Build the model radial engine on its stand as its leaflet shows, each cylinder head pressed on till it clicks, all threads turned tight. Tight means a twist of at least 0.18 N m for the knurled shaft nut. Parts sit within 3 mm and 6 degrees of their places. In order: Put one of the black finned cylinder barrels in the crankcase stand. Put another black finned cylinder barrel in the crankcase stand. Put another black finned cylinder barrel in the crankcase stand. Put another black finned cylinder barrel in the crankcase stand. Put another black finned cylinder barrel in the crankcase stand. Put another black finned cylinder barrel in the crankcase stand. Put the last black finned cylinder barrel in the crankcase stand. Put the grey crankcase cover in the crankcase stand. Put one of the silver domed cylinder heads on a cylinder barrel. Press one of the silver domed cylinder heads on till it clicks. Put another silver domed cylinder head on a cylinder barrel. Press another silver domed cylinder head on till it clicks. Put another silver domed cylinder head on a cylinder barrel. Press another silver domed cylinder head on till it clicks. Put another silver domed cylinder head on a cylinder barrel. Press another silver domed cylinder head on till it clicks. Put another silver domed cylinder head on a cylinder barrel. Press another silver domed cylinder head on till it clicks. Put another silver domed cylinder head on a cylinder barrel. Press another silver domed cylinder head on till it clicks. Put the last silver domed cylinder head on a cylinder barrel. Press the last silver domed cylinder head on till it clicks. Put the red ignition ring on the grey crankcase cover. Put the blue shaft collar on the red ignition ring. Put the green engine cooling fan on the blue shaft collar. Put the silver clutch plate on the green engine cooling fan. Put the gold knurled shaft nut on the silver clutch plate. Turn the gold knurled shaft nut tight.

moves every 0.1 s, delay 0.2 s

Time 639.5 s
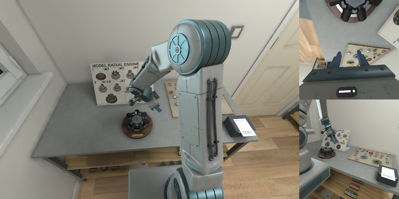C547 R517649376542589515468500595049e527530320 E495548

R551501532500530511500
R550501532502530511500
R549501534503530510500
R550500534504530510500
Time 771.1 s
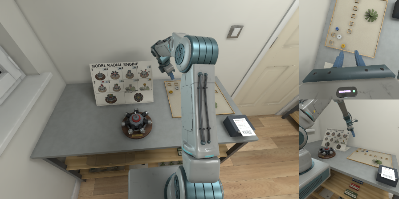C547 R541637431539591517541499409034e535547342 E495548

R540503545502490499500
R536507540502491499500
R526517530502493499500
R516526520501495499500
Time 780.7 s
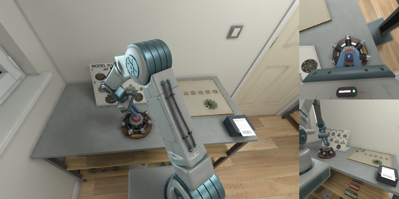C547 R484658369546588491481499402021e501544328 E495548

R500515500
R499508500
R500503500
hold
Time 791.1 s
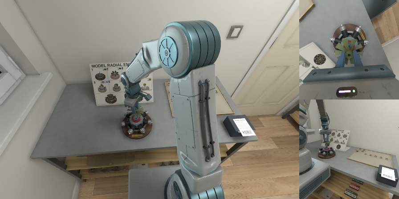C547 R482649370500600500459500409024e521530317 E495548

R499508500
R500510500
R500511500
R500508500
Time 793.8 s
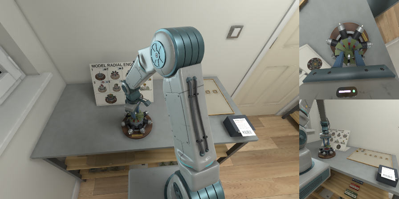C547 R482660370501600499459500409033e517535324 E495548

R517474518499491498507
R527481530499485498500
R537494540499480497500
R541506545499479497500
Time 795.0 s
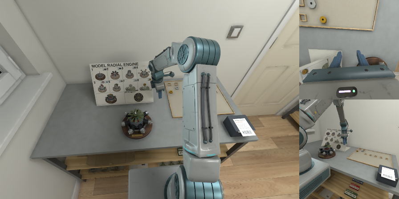C547 R523662415511599503530499404047e539551345 E495548

R542517547502480497500
R541517548502479497500e523540521
R540517547502480498500
R539518546503480498500
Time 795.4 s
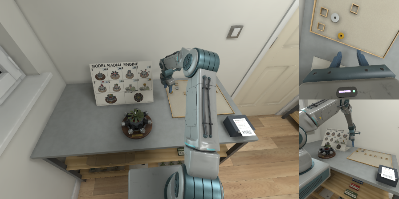C547 R538668432513599507553499415047e545562352 E495548

R535517542503482498500
R529516536502485498500
R522514528502489499500
R513510518502493499500
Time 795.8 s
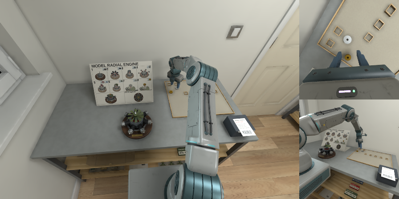C547 R555676451513598514575499434047e554585361 E495548

R507505510501496500500
R502501504501498500500
hold
hold
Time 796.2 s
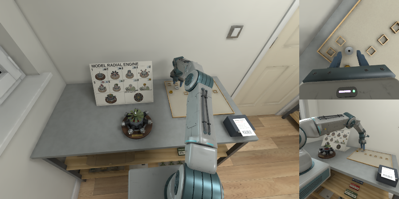C547 R560679456512598516580500440047e554593363 E495548

hold
hold
R500505500
R500510500
R500518500
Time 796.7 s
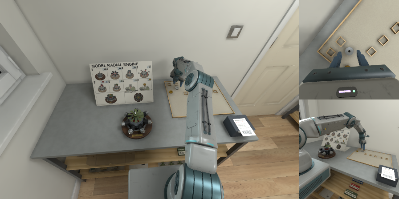C547 R559679456512598517580500440047e554592363 E495548

R501520501
R501517502
R500510502
R500504500
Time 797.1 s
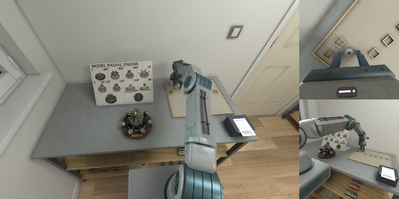C547 R560686456512598517580500440047e554596364 E495548

hold
hold
R500499500500500500478
hold
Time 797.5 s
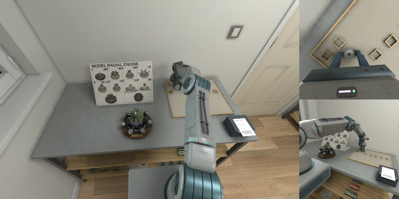C547 R560688457513598517580500440047e554599364 E495548

hold
hold
R500500500500500500492
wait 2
R500498500
R500494500
R498484498500501500500
R495473494500502500500
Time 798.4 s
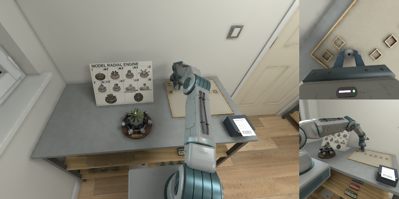C547 R560688457513598517580500440032e554598364 E495548

R489461487500504500500
R483455480500506500500e500450486
R476455473499509500500
R472459467499510500500
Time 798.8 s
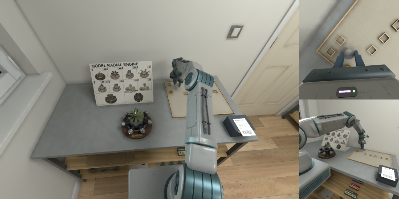C547 R558678454513598517578500438032e554588362 E495548

R467469462499511500500
R462478458500512500500
R460486455500514500500
R458489453500514500500
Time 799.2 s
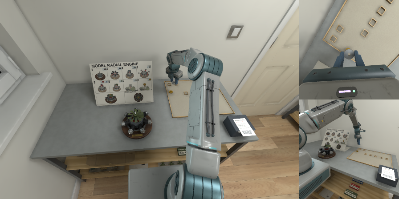C547 R546661442515598515569500428032e550566354 E495548

R458491452499513500500e478469478
R458491452499513501500
R459491453499514501500
R458491453500514500500
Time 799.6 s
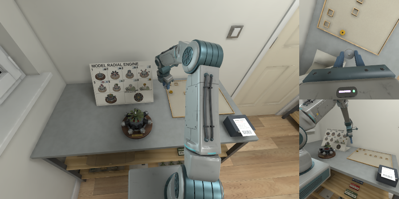C547 R530656423518598512554500416032e540551344 E495548

R457491453500513500500
R458491453500513500500
R459490453499513500500
R458491453499513500500
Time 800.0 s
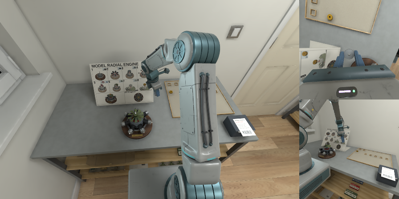C547 R512652404520598508537500407032e530541335 E495548

R459492454500513501500e484489480
R462495457500512501500
R468501463500510500500
R472507470499508500500
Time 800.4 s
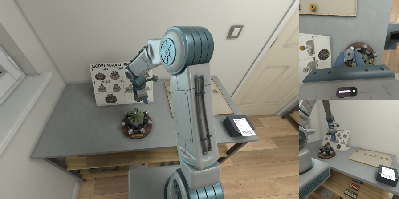C547 R495648385521598504519500402032e522534325 E495548

R481509479499506500500
R489507488500504500500
R496504495
R498501498
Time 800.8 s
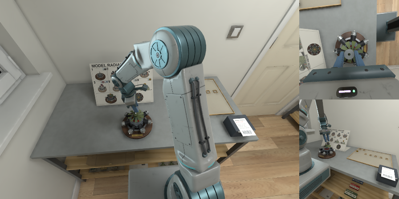C547 R483650372521598501507500400032e516533322 E495548

R500500500
hold
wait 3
R500502500499500501500
R501504499
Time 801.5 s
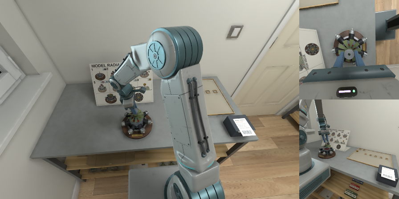C547 R482651370521598501505500400032e515534322 E495548

R501507499
R500509499
R500510500
R500510501
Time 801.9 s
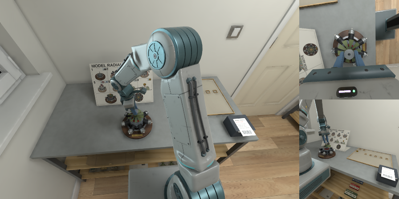C547 R482653370520598500505499400032e515534323 E495548

R500508500
R500505500
R500502500
hold
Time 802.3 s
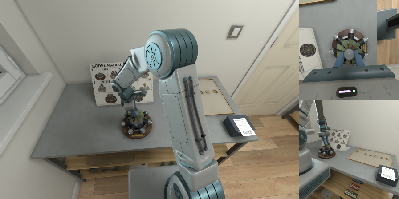C547 R482657370521598500505499400032e513536325 E495548

R500500500
hold
hold
R500501500
R500503500
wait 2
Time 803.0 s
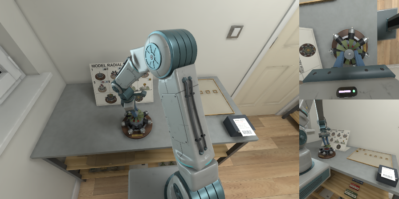C547 R482657370520598500505499400032e513536325 E495548

R500501500500500501510
hold
R500501500500500500500
hold
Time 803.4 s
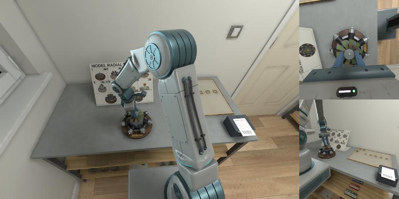C547 R482658370520598500505499400042e513536325 E495548

R500499500
R500495500
R502489501
R507482507500500501500
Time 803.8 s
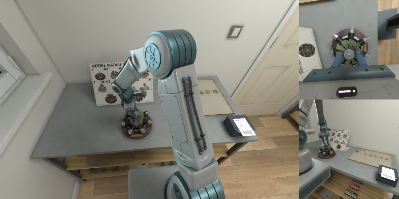C547 R482658370520598500505499400042e513536325 E495548

R513479515
R523483527500501502500
R531491536500502503500e522503512
R537500543499502503500
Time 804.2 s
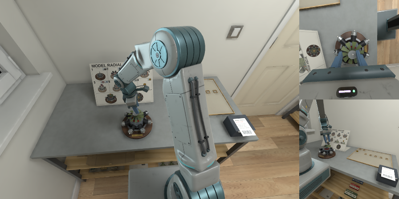C547 R486651374519598500505499400042e516534323 E495548

R539506546499502504500
R539510546500502504500
R539510545501502504500
R539511545501502503500
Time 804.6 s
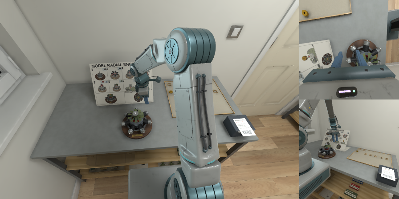C547 R503652394513599499502499400042e527539332 E495548

R539511546500502504500
R539511546500502504500e526527526
R539511546501501504500e527530526
R539511546501501503500
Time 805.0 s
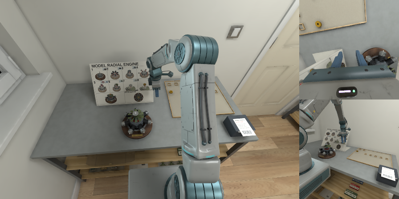C547 R519656413508600499499499400042e537549343 E495548

R538511545501502504500
R535514542501502503500
R531517537501502503500
R523524529
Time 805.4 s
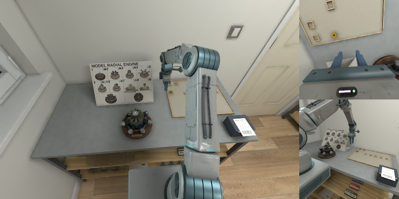C547 R533660429503600499497499400042e544559350 E495548

R518529521500501502500
R513531516
R511529513
R507522509501500500500
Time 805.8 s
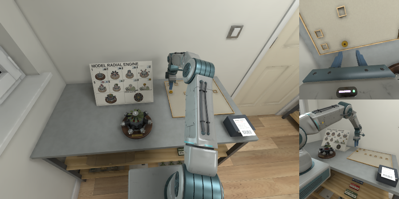C547 R543671440500600499495499400042e548575359 E495548

R504515505
R502507502
hold
R500499501
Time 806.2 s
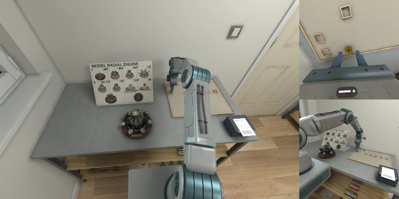C547 R545679443500600500495500400042e549586362 E495548

hold
hold
hold
R500504500
R500510500
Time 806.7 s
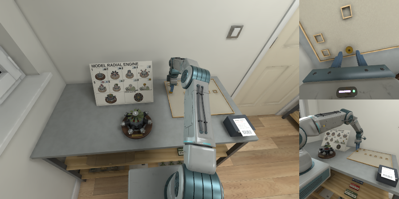C547 R545679444500600500495500400042e549586362 E495548

R500517501
R500520501
R501517500
R501510500
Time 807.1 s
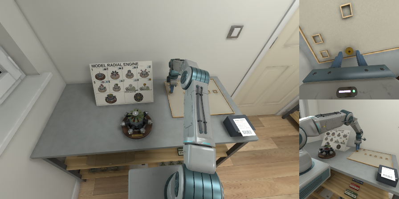C547 R545684444500600500495500400042e548590363 E495548

hold
R500501500
R500500500500500500478
hold
